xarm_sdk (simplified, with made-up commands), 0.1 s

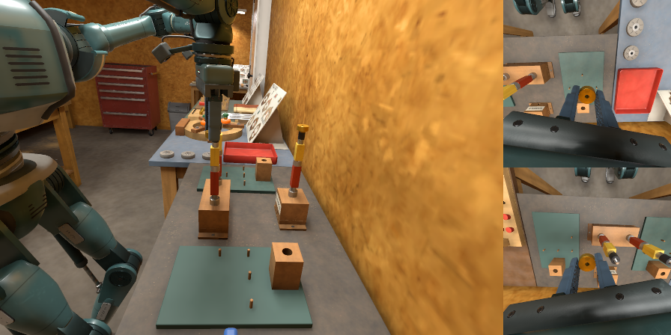R 469 -109 1065, -1 1 -100, -26 97 1, 27. L 451 235 1063, 0 -1 -100, 26 96 0, 27. Base. Camera 507 -587 1203, 8 91 -40, 100 -6 7
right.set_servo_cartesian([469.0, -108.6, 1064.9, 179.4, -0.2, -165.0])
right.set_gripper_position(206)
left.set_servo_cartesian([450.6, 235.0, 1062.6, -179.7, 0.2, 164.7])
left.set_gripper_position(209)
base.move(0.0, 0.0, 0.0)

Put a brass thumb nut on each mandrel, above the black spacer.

right.set_servo_cartesian([470.1, -74.5, 1083.9, 179.3, -0.2, -165.0])
right.set_gripper_position(166)
left.set_servo_cartesian([451.1, 213.8, 1086.6, -179.7, 0.1, 164.7])
left.set_gripper_position(165)
